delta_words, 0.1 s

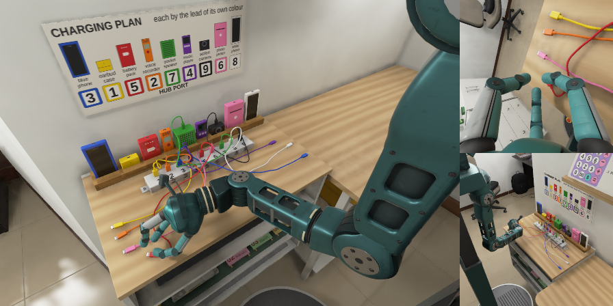R -171 536 281, -68 68 -26, 64 73 24, 23, tips 0 -20 152, 17 10 152, -17 10 153. Base. Camera 592, 1 67 74, 100 -1 0

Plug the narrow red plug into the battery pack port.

R left 1 down 11 near 1 cw 4 close 1t500501500i500500500m500500500 B500500500
